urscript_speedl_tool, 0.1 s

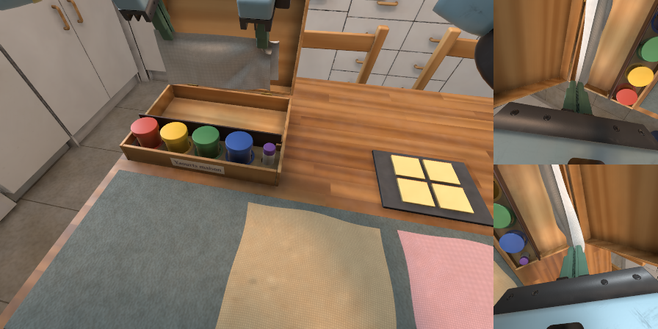R 30 178 456, 9 90 42, 19 -43 88, 2. L -158 179 497, 10 91 41, -19 42 -89, 2. Base. Head 0 50. Camera 407, 0 77 64, 100 0 0

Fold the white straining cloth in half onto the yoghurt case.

speedl(in_tool([0.000, 0.000, 0.000, 0.00, 0.00, 0.00]), a=5) # right
rq_move(255) # right
speedl(in_tool([0.000, 0.000, 0.000, 0.00, 0.00, 0.00]), a=5) # left
rq_move(249) # left
set_base([0.000, 0.000, 0.00])
set_head([0.00, 0.00])
